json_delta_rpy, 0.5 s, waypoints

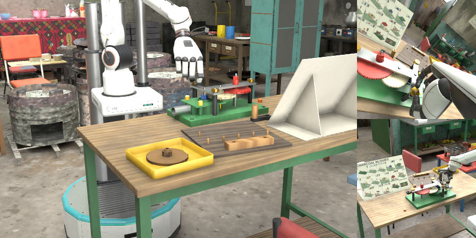R 468 218 93, 1 0 -100, 99 -15 1, 9, tips 22 45 154, 30 87 156, 9 64 89, -15 61 80, -31 59 72. Base. Camera 1936 -416 440, -89 34 -29, 36 93 -1

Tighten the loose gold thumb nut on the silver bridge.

{"arm": {"position": {"x": 0.0, "y": 1.5, "z": 2.6}, "rotation": {"roll": 0.0, "pitch": 0.1, "yaw": -0.7}, "grip": 0.08, "thumb": {"thumb_x": 0.1, "thumb_y": -1.1, "thumb_z": 0.0}, "index": {"index_x": 0.1, "index_y": 0.9, "index_z": 0.0}, "middle": {"middle_x": 0.0, "middle_y": -0.8, "middle_z": 0.1}, "ring": {"ring_x": -0.3, "ring_y": 0.5, "ring_z": -0.4}, "little": {"little_x": 0.8, "little_y": -0.5, "little_z": 0.5}}, "base": {"forward": 0.1, "left": 0.2, "turn_left": 0.0}}
